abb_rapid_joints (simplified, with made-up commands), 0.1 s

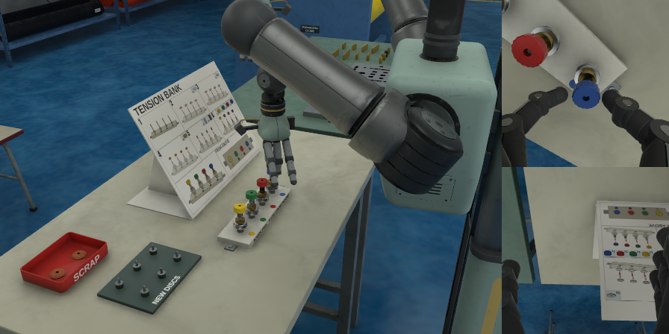R joints -26 146 27 84 -82 49 25, 528 -400 304, 0 0 -100, 0 100 0, 126, tips 0 -75 145, 23 74 147, 0 74 147, -23 74 147. L joints 120 -9 -109 98 -63 27 -41, 403 -114 86, -2 3 -100, 52 -85 -3, 33, tips 0 26 145, 23 -100 131, 0 -25 146, -23 -100 132. Torso joints 672. Base. Camera 89 1028 701, 27 -84 -46, -95 -30 -1
T_ROB_R: MoveAbsJ [-26.2,146.3,27.2,84.3,-82.0,49.4,25.1], v10, fine, tool0;
T_ROB_R: g_MoveTo 126.1;
T_ROB_R: Set_thumb [0.0,-75.3,145.1];
T_ROB_R: Set_index [23.0,73.6,146.7];
T_ROB_R: Set_middle [0.0,73.6,146.7];
T_ROB_R: Set_ring [-23.0,73.6,146.7];
T_ROB_L: MoveAbsJ [119.7,-9.0,-109.1,98.4,-63.3,26.8,-40.5], v10, fine, tool0;
T_ROB_L: g_MoveTo 32.7;
T_ROB_L: Set_thumb [0.0,25.6,144.9];
T_ROB_L: Set_index [23.0,-100.4,131.1];
T_ROB_L: Set_middle [0.0,-24.7,146.3];
T_ROB_L: Set_ring [-23.0,-99.7,131.8];
Set_torso [672.1];
Set_base [0.0,0.0,0.0];

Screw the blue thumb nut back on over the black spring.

T_ROB_L: MoveAbsJ [117.3,-7.9,-107.0,97.7,-66.1,25.7,-14.7], v100, fine, tool0;
T_ROB_L: g_MoveTo 33.3;
T_ROB_L: Set_thumb [0.0,25.6,144.8];
T_ROB_L: Set_index [23.0,-102.0,129.7];
T_ROB_L: Set_middle [0.0,-24.9,146.2];
T_ROB_L: Set_ring [-23.0,-102.2,129.3];
Set_base [0.1,-0.1,0.0];
